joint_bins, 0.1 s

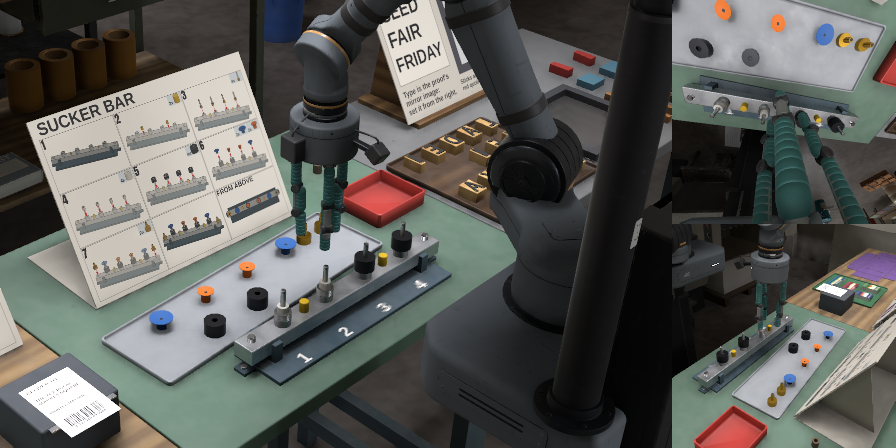R joints 37 -54 22 120 -12 45 -51, 483 -11 136, -1 -1 -100, 83 -56 0, 46. Torso joints 822. Camera -469 1064 1046, 55 -64 -53, -74 -67 5

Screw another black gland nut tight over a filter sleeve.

125 128 131 124 127 130 118 92 128
